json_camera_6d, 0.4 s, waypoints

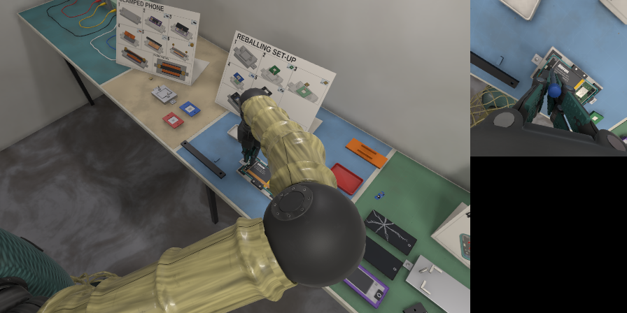R 54 -5 937, 1 58 81, 91 32 -24, 8. Base. Camera 856, -1 -58 -81
{"arm": {"position": [0.054, -0.005, 0.937], "rotation": [0.404, -0.744, 0.531, 0.915, 0.324, -0.242], "gripper": 0.008}, "base": [0.000, 0.000, 0.000]}

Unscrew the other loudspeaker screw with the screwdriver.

{"arm": {"position": [0.055, -0.005, 0.937], "rotation": [0.362, -0.759, 0.541, 0.932, 0.291, -0.216], "gripper": 0.006}, "base": [0.000, 0.000, 0.001]}
